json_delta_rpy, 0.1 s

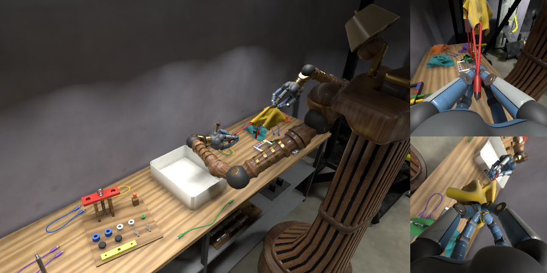R 483 30 418, 12 67 -74, 98 6 21, 7, tips 0 -5 177, 12 7 179, 2 22 172, -12 9 178. L 536 306 252, -20 -97 -12, -71 6 70, 0, tips 0 6 182, 9 -2 183, -1 -9 182, -11 0 182. Base. Camera -479 1331 1170, 66 -52 -54, -59 -81 5

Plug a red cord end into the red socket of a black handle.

{"right": {"grip": 0.00}, "left": {"position": {"x": 0.2, "y": 0.6, "z": 0.5}}}
